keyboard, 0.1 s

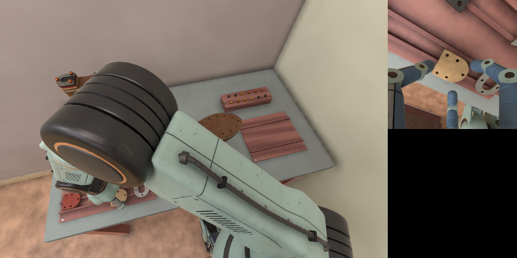R -282 701 132, 0 100 0, 96 0 27, 63, tips 0 -40 146, 34 20 147, -34 20 147. Base. Head -14 60. Camera 747, 0 86 50, 100 0 0

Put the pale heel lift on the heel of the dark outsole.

> f5
